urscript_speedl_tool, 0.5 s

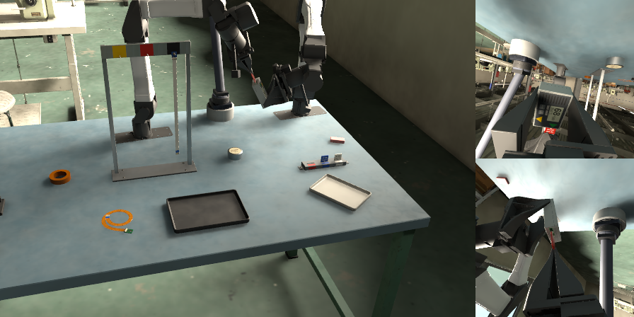R 63 584 1490, 42 76 49, -89 45 6, 1. L 124 690 1496, -90 43 5, -5 2 -100, 55. Camera 814, 2 52 85, 100 -4 0

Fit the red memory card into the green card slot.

speedl(in_tool([0.005, -0.001, 0.007, -0.01, 0.00, -0.03]), a=5) # right
rq_move(255) # right
speedl(in_tool([-0.006, 0.003, 0.002, 0.00, -0.04, 0.04]), a=5) # left
rq_move(103) # left
